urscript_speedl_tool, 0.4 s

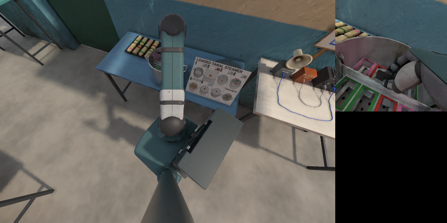R -15 707 803, -33 92 20, 44 -3 90, 7, tips 15 33 124, 21 55 125, 4 56 125. Base. Head -51 66. Camera 890, 0 91 41, 100 0 0

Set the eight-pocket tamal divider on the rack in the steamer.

speedl(in_tool([0.000, 0.000, 0.000, 0.00, 0.00, 0.00]), a=5)
rq_move(191)
set_thumb([-0.001, -0.046, 0.007])
set_index([0.001, 0.043, 0.005])
set_middle([-0.001, 0.035, 0.004])
set_base([0.000, 0.000, 0.000])
set_head([0.00, 0.00])
